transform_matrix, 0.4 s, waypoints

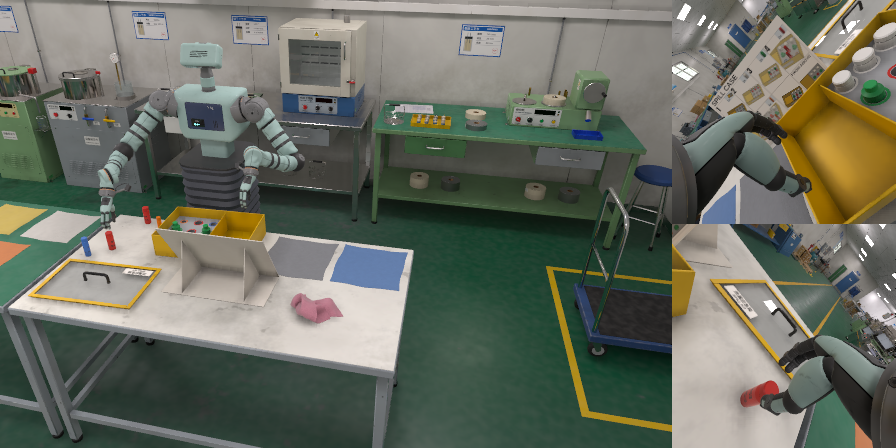R 582 -241 127, 0 1 -100, 98 18 0, 45, tips 13 11 104, 18 68 105, 3 68 105. L 389 308 199, 1 1 -100, -100 -5 -1, 60, tips 13 -3 105, 17 -76 105, 3 -76 105. Base. Camera 2229 1109 1232, -85 -18 -50, -22 98 1
right matrix: -0.176 0.984 -0.004 0.582 0.984 0.176 0.011 -0.241 0.012 -0.002 -1.000 0.127; gripper: 0.045; thumb: 0.013 0.011 0.104; index: 0.018 0.068 0.105; middle: 0.003 0.068 0.105
left matrix: 0.049 -0.999 0.005 0.389 -0.999 -0.049 0.005 0.308 -0.005 -0.005 -1.000 0.199; gripper: 0.060; thumb: 0.013 -0.003 0.105; index: 0.017 -0.076 0.105; middle: 0.003 -0.076 0.105
base: 0.000 0.000 0.000

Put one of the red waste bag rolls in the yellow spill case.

right matrix: -0.138 0.990 0.001 0.590 0.990 0.138 0.001 -0.256 0.000 0.001 -1.000 0.095; thumb: 0.013 0.010 0.104; index: 0.018 0.067 0.105; middle: 0.003 0.067 0.105
left matrix: 0.049 -0.999 0.005 0.389 -0.999 -0.049 0.005 0.309 -0.005 -0.005 -1.000 0.199; index: 0.018 -0.075 0.106
